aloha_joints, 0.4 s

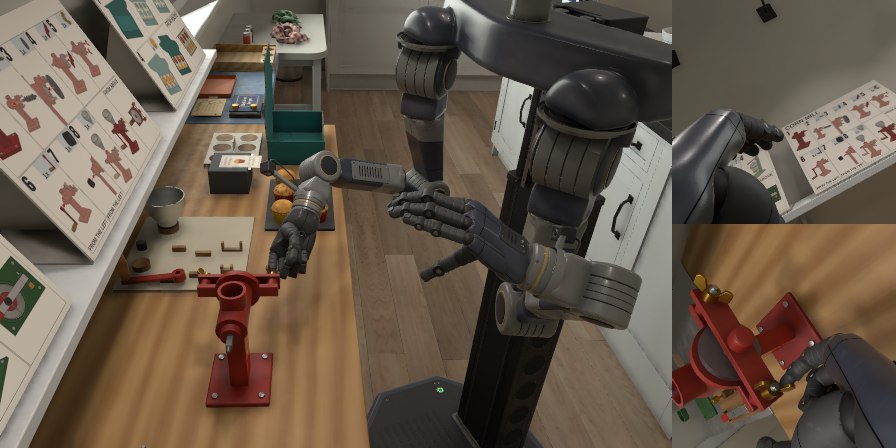R joints -36 -6 30 114 43 -66 100, 445 -25 175, 33 94 0, 45 -16 -88, 30, tips 15 16 124, 16 80 126, 7 43 74, -10 40 66, -21 39 60. L joints 31 1 34 130 108 -90 -45, 343 233 381, 71 -58 -40, -34 21 -92, 96, tips 15 12 123, 21 -106 124, 4 -106 125, -13 -107 122, -28 -104 102. Torso joints 608. Base. Camera 670 742 781, -33 -78 -54, -93 37 2
[0.534, 0.016, 0.597, 2.269, 1.883, -1.577, -0.777, 1.00, 0.015, 0.012, 0.123, 0.021, -0.106, 0.124, 0.004, -0.106, 0.125, -0.013, -0.107, 0.122, -0.028, -0.104, 0.102, -0.620, -0.099, 0.528, 1.992, 0.753, -1.160, 1.740, 0.31, 0.015, 0.016, 0.124, 0.016, 0.080, 0.126, 0.007, 0.043, 0.074, -0.010, 0.040, 0.066, -0.021, 0.039, 0.060, 0.608, 0.000, 0.000, 0.000]

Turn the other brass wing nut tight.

[0.534, 0.017, 0.596, 2.269, 1.882, -1.577, -0.777, 1.00, 0.015, 0.012, 0.123, 0.021, -0.106, 0.124, 0.004, -0.106, 0.125, -0.013, -0.107, 0.122, -0.028, -0.104, 0.102, -0.614, -0.058, 0.526, 2.066, 0.716, -1.250, 1.806, 0.31, 0.015, 0.015, 0.124, 0.014, 0.078, 0.126, 0.006, 0.043, 0.074, -0.010, 0.040, 0.065, -0.021, 0.039, 0.059, 0.608, 0.000, 0.000, 0.000]
